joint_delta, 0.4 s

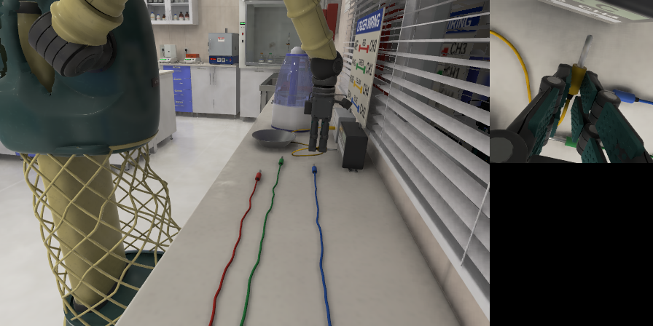R joints 133 8 20 104 -35 -36 45, 729 -105 958, 0 -1 -100, -11 -99 1, 12. Torso joints 687. Base. Camera 591 -979 1243, -9 92 -38, 100 10 1

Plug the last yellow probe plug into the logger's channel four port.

R495498499495499501498488 B500500500
